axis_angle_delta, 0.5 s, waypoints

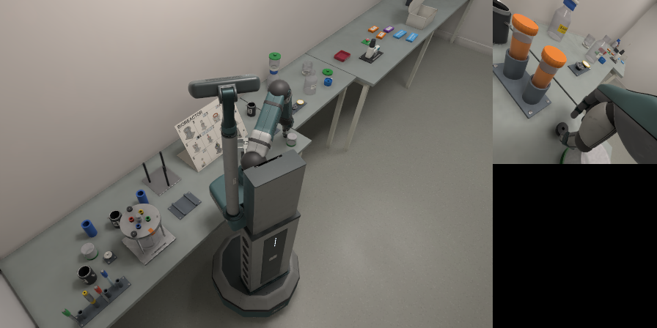R 413 -445 48, 6 4 -100, 52 -85 0, 18, tips 15 24 124, 16 70 125, 6 43 74. Base. Camera -773 521 1502, 56 -33 -76, -50 -87 0

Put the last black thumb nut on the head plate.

position: 0.0 0.0 -3.0; rotation: -0.87 0.12 -0.48 0.1; gripper: 1.8; thumb: 0.0 0.0 0.0; index: 0.0 0.0 0.0; middle: 0.0 0.0 0.0
base: 0.0 0.0 0.0
